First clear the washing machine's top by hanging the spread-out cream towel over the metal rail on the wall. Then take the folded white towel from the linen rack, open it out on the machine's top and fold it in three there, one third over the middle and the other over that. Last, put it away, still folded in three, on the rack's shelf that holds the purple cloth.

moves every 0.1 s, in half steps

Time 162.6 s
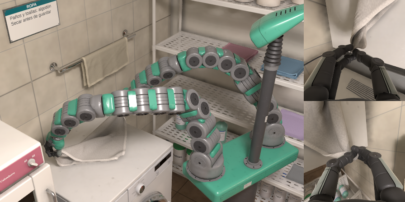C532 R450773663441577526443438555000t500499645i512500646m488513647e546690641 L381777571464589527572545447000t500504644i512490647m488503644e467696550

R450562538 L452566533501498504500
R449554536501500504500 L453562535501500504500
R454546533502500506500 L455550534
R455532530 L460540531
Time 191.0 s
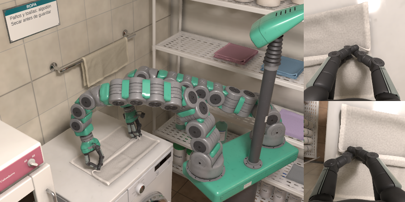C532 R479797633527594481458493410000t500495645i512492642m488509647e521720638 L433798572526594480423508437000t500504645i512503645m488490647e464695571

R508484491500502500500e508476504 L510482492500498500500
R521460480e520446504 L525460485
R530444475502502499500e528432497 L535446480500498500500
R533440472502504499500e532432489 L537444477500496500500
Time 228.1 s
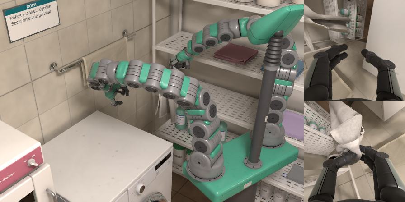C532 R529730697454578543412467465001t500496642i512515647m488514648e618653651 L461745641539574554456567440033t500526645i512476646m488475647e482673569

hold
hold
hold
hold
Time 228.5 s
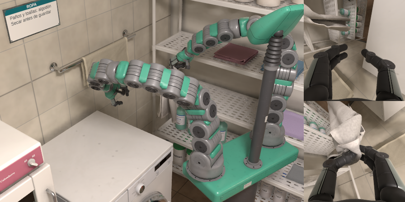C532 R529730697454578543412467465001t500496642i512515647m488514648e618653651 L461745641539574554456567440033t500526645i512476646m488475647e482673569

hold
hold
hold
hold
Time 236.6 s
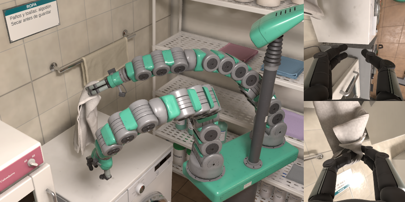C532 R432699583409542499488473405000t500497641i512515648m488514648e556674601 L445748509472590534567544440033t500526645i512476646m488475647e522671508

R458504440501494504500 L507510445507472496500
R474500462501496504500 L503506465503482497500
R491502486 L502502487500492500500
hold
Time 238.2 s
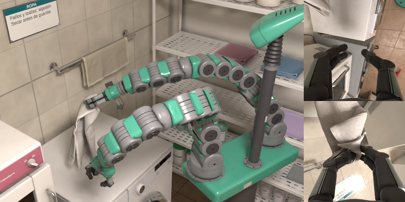C532 R431715582411545497488471405000t500497641i512515648m488514648e554679601 L446750501469589533575544451033t500526645i512476646m488475647e523673504

R534560531499506484500
R534564533497508480500e507500521
R534560533497508480500e504500524
R536566532499508479500
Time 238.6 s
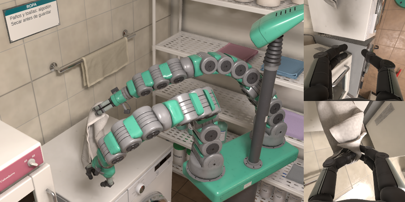C532 R438729588417556501480471407000t500497641i512515648m488514648e556678605 L446750501469589533575544451033t500526645i512476646m488475647e523673504

R538564536499510479500 L500500500
R536562532497510480500
R534560533497510480500
R534562533500510481500
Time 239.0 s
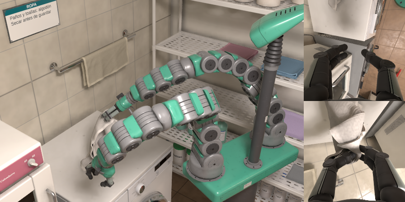C532 R446743596426567506469473409000t500497642i512515648m488514648e557679608 L446750501469589533575544451033t500526645i512476646m488475647e523673504

R537566534500510481500
R537564534499510479500
R534562533499512479500
R534562533500512481500
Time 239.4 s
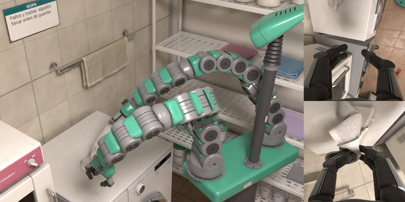C532 R454757603436576511458478412001t500496642i512514648m488514647e556681610 L446750501469589533575544451033t500526645i512476646m488475647e523673504

R535556535500508481500
R534552537499506479500
R536552536499506477500
R536550536499504477500
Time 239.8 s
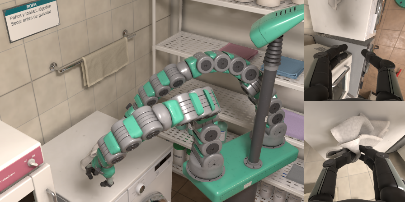C532 R462769611449585514451484414001t500496642i512514648m488514647e554683615 L446750501469589533575544451033t500526645i512476646m488475647e523673504

R536548536499504479500
R536548538499506479500
R536548538499506477500
R534548537499504477500
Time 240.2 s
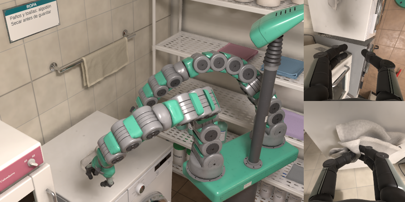C532 R470780619463592514446491416001t500496642i512514648m488513647e551686621 L446750501469589533575544451033t500526645i512476646m488475647e523673504

R533548535499504479500
R534548537499506479500
R531546534497504480500
R524542528495502480500
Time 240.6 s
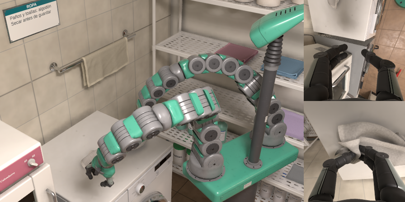C532 R478790627477596513442498418001t500496642i512514647m488513647e548691627 L446750501469589533575544451033t500526645i512476646m488475647e523673504

R516538522494502481500
R510532518492502484500
R505518509495500491500
R503506501
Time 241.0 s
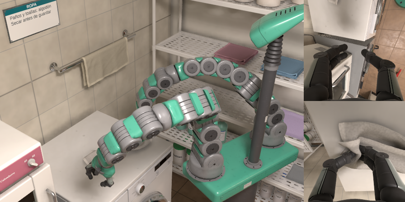C532 R481797631488599509442500419001t500496643i512514647m488513647e544696631 L446750501469589533575544451033t500526645i512476646m488475647e523673504

hold
R500500500
hold
L491510529489520504500
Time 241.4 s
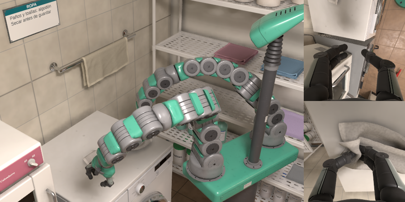C532 R481797630488599509442500419001t500496643i512514647m488513647e544696630 L446750502469589533574544450033t500526645i512476646m488475647e523673504

L479524568473546507500
L470530593465562508500
L470532597464568506500
L472532596468568505500
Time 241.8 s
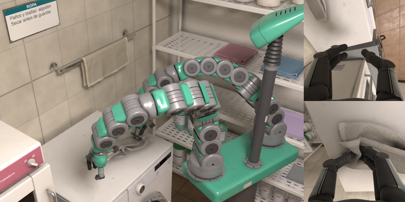C532 R481797630488599509442500419001t500496643i512514647m488513647e544696630 L440757521478595522540529413033t500526645i512476646m488475647e516670516

L472534598469568502500
L471536594473564501500
L476542597477562500500
L480548598480556498500
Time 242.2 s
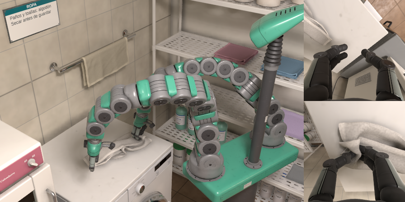C532 R481797630488599509442500419001t500496643i512514647m488513647e544696630 L435765541486598511494510401033t500526645i512476646m488475647e503669531

L483550592484552497500
L484552594488550496500e442514571
L486556596489548493500
L487556597489548493500
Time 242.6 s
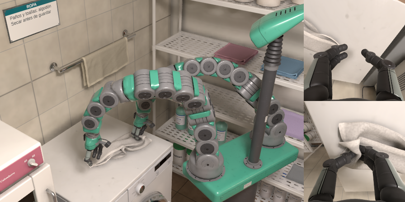C532 R481797630488599509442500419001t500496643i512514647m488513647e544696630 L431777562493600505458502409033t500526645i512476646m488475647e490673547

L486554596492548494500
L491540566495534498500
L497518528
L499502504500502500500
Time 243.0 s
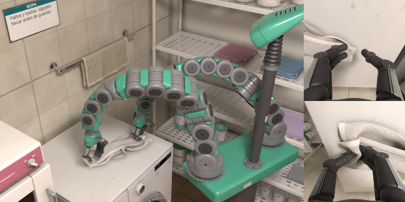C532 R481797630488599509442500419001t500496643i512514647m488513647e544696630 L430784573496600503441500419033t500526645i512476646m488475647e482677558

hold
hold
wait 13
Rt500515491i500480491m500481491
Rt500504497i500490495m500490495
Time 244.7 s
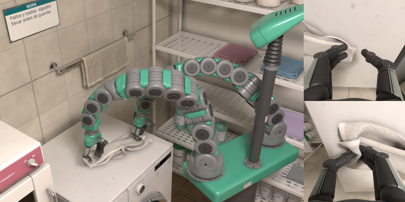C532 R481797630488599509442500419001t500495643i512514647m488513647e544696630 L430784573496600503441500419033t500526645i512476646m488475647e482677558

Rt500488502i500503498m500504499
Rt500480503i500509499m500511500
Rt500480503i500511500m500511500
Rt500485501
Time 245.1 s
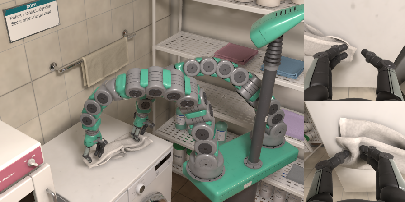C532 R481797630488599509442500419030t500476645i512523647m488522647e544696630 L430784573496600503441500419033t500526645i512476646m488475647e482677558

Rt500495500i500503500m500503500
Rt500501500
Rt500502500i500498500m500498500
Rt500505499i500496499m500495499
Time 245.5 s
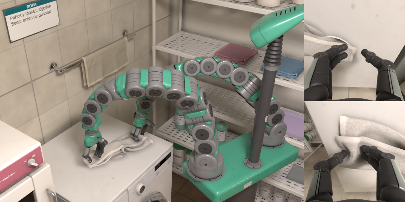C532 R481797630488599509442500419032t500474645i512523647m488523647e544697630 L430784573496600503441500419033t500526645i512476646m488475647e482677558

Rt500508498i500493498m500492498
Rt500506499i500495499m500495499
Rt500503500
R500498500
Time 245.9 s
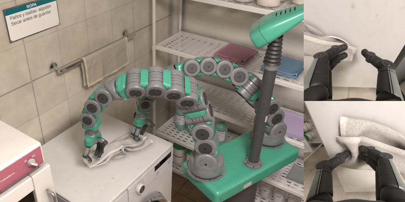C532 R481797630488599509442500419021t500480644i512518645m488518645e544697630 L430784573496600503441500419033t500526645i512476646m488475647e482677558

R500482500t500498501i500501501m500502501 L498508507
R500464500t500496501i500504501m500505501 L498516513
R503458497497500499500t500494501i500506501m500506501 L499518515
R508460493497500497500m500505501 L499518515
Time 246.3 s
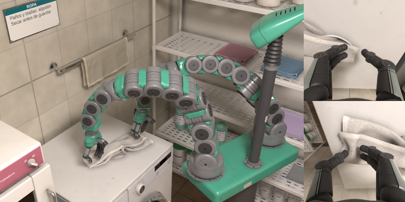C532 R481790630489599508442500419029t500476645i512522646m488522646e545693631 L429787576496600503441500419033t500526645i512476646m488475647e480678559

R517464488496500495500 L497518516
R522470484496500493500m500502500 L497518516
R515482489
L499504503
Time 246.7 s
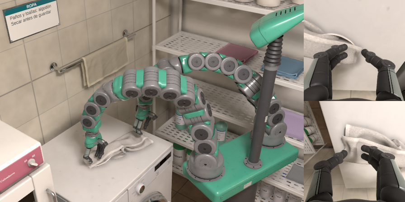C532 R485784627491599506442500419033t500474645i512524647m488524647e548689630 L429790578496600502441500419033t500526645i512476646m488475647e478680562

hold
hold
hold
hold
R517502513483514512500t500502500i500499500m500499500e535494560 L495502491520486495500t500499500m500501500
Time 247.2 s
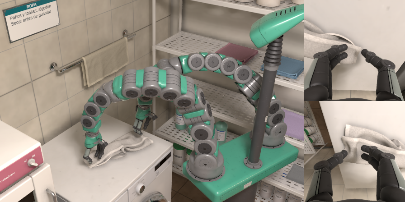C532 R485785628491599505441498419033t500474645i512524647m488525647e548689630 L429790578497600504442501418033t500526645i512476646m488475647e478680562

R533502523468526524500t500501500e572486617 L490504484537474492500t500499500
R544500523457530528500t500503500i500498500m500498500 L490508478547468488500t500498500i500501500m500502500
R545502527454530526500t500501500i500499500m500499500 L491510480548466486500t500492498i500506499m500506499
R539506522457530529500 L488508479547468484500t500499500i500499500m500501500
